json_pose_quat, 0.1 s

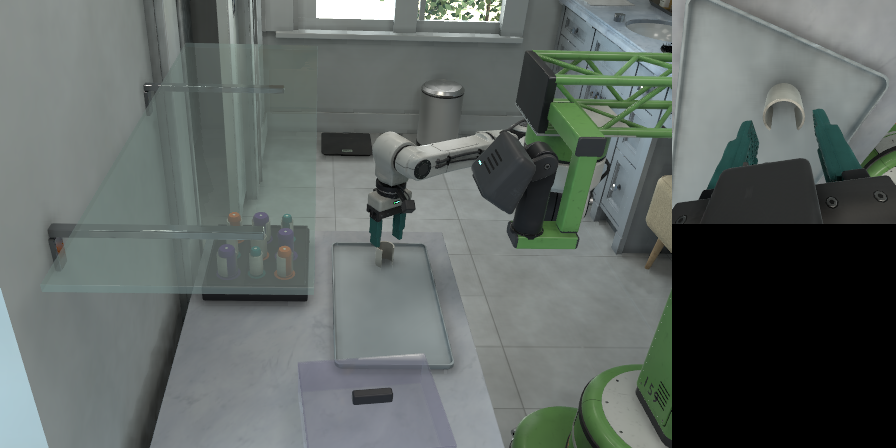R 598 -268 81, 0 0 -100, -84 -54 0, 56. Base. Camera 770 1048 929, -3 -85 -53, -100 2 3
{"arm": {"position": [0.598, -0.268, 0.081], "rotation": [0.002, -0.876, 0.482, -0.001], "gripper": 0.056}, "base": [0.000, 0.000, 0.000]}

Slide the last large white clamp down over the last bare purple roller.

{"arm": {"position": [0.599, -0.269, 0.066]}}
